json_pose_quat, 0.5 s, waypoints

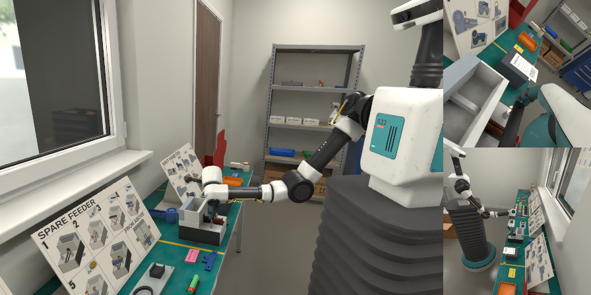R 454 -382 884, -1 -2 -100, -42 -91 2, 96, tips 15 -8 124, 24 102 125, 6 103 125, -10 41 58, -21 40 52. Base. Camera 619 530 1424, -19 -94 -27, -98 19 4
{"arm": {"position": [0.454, -0.382, 0.884], "rotation": [0.010, 0.977, -0.213, -0.001], "gripper": 0.096, "thumb": [0.015, -0.008, 0.124], "index": [0.024, 0.102, 0.125], "middle": [0.006, 0.103, 0.125], "ring": [-0.010, 0.041, 0.058], "little": [-0.021, 0.040, 0.052]}, "base": [0.000, 0.000, 0.000]}

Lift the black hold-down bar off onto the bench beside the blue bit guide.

{"arm": {"position": [0.455, -0.345, 0.894], "rotation": [0.011, 0.999, 0.035, -0.002], "gripper": 0.081, "thumb": [0.016, 0.008, 0.127], "index": [0.023, 0.094, 0.127], "middle": [0.006, 0.095, 0.126], "ring": [-0.011, 0.042, 0.056], "little": [-0.021, 0.042, 0.051]}}
